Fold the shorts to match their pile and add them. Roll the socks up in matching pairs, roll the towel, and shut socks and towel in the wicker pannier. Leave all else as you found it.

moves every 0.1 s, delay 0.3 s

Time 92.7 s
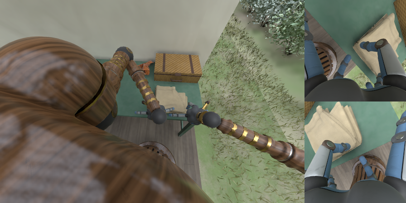C560 R571683330493586550511551415048t500466679i642500661m500534679r354500657e658605234 L505684335493585552489448585048t500534679i646500657m500466679r354500658e457599384 E537560

R499500500
L500500500
hold
hold
R507496496496502499500t500499500m500501500 L503496511493499499500t500501500m500499500
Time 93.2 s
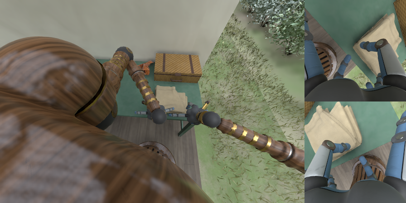C560 R570683331493586550511551415048t500466679i643500661m500534679r354500657e658605234 L505684335493585552489448585048t500534679i646500657m500466679r354500658e457599384 E537560

R515492492493504499500 L507492523486498498500
R518490491492505499500 L507490528484498497500
R519490491491505499500 L506489526483498497500
R518490491491506500500 L505489524484497497500
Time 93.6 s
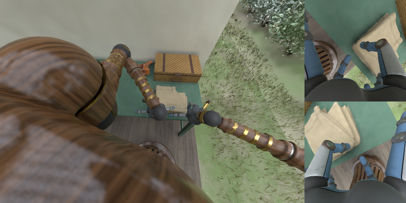C560 R573682330495588547510548413049t500466679i643500661m500534679r354500657e658604235 L506684339493589546488454588048t500534679i646500657m500466679r354500658e453596385 E537560

R517491489491507500500 L503489523486496496500
R516491489492510500500 L502489521490494496500
R516491489493513501500 L500489519493492497500
R515491488494515501500e501502494 L500489518495491498500
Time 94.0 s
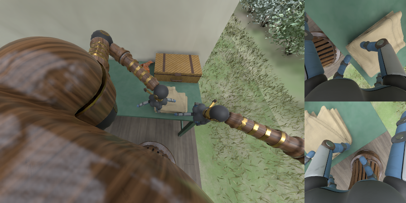C560 R581678325498593536502536407050t500465679i643500661m500535679r354500657e661596235 L509680349495597524483476595049t500534679i646500657m500465679r354500658e432578385 E537560

R515491487494516501500e501502494 L499489517495491498500
R515491487494516502500 L499489516495491498500
R514491488493515502500 L499490516495491498500
R514492488493515501500 L499491514495491498500
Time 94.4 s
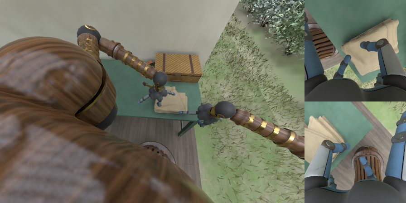C560 R587675321503596527486527405050t500465679i643500661m500535679r354500657e663593233 L509676356497599514472486595049t500534679i646500657m500465679r354500658e420572382 E537560

R514492488494515501500i505500496 L499491514496491498500
R514493488494515502500 L499492512496491498500
R514494488494515502500i503500497 L500493510496492499500
R514494488496515501500 L500494509498493499500
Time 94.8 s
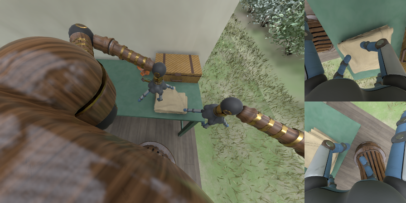C560 R595671315506599516461517410050t500465679i643500661m500535679r354500657e664593230 L509671364499600505457495590049t500534679i646500657m500465679r354500658e413569379 E537560

R514495488498516501500 L500494509499494500500
R515495488500516501500 L500495507500495500500
R515495487500516501500 L501495507501495500500
R514495487500516501500 L501494508500495500500
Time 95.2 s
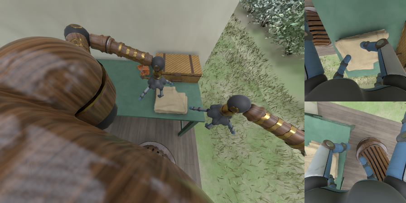C560 R601668310506600508440510420050t500465679i646500657m500535679r354500657e664592226 L509669369500600500447500585049t500534679i646500657m500465679r354500658e409569377 E537560

R514495488500517501500 L501494508500495500500
R515495489499517500500 L500495507500495500500
R515495489499516500500 L500495507500495500500
R514496489500516501500 L500495508501495500500
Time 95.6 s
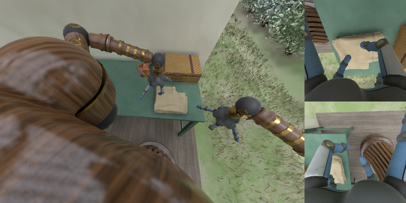C560 R607667306505600507424508435050t500465679i646500657m500535679r354500657e665594218 L509667372500600500441500581049t500534679i646500657m500465679r354500658e408568377 E537560

R514496488500516501500 L501496507501495500500
R514496488500516501500 L501496506500495500500
R514495488500516501500 L500495506500495500500
R514496489500516501500 L500496506500495500500
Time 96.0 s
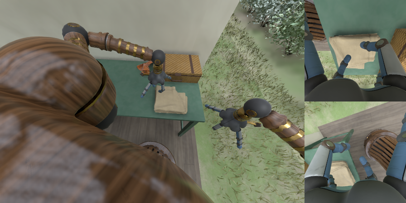C560 R614664301505600505409507459050t500465679i646500657m500535679r354500657e665596210 L509665376500600500434500575049t500534679i646500657m500465679r354500658e408567376 E537560

R514496489499516501500 L500496506500495500500
R514496489499516501500 L501496505500495500500
R515496489500516501500 L501496505500495500500
R514497489500516501500 L500497504500495500500
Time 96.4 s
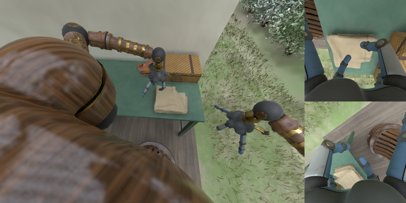C560 R620663297505600503402505483050t500465679i646500657m500535679r354500657e664598202 L509663380500600500429501570049t500534679i646500657m500465679r354500658e408567377 E537560

R514497489500517501500 L500497504501495500500
R514497489500517501500 L501497503501495500500
R514497489499516500500 L501497503500495500500
R514498489499516500500 L501497503500495500500
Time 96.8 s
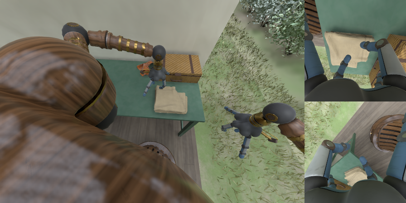C560 R626662293503600502400503505050t500465679i646500657m500535679r354500657e663599195 L509662382500600499424501565049t500534679i646500657m500465679r354500658e408567377 E537560

R514498490500516501500 L501498502500495500500
R514498490500516501500e498500488 L501498501500495500500
R514498489500516501500e502488489 L500498501500495500500e503498501
R514499490500516501500e504482489 L500499501500495500500
